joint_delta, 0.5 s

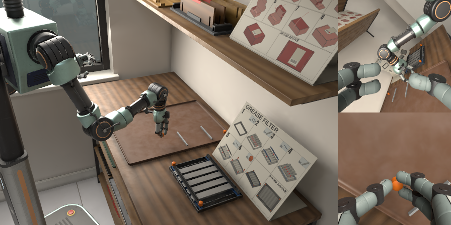R joints 10 14 94 13 -98 -25, 490 -324 73, 9 -2 -100, 90 43 7, 5, tips 0 -11 145, 12 10 146, -12 12 146. L joints -12 14 122 100 -80 -32, 355 47 323, 5 -100 -1, -63 -2 -78, 33, tips 0 26 129, 12 -24 130, -12 -24 130. Torso joints 873. Base. Camera -358 -1225 974, 60 60 -53, 72 -69 2

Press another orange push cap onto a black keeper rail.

R675622188591627465495t500513494i500491496m500489496 L498500502500500500501t500500500i500500500m500500500 B500500500
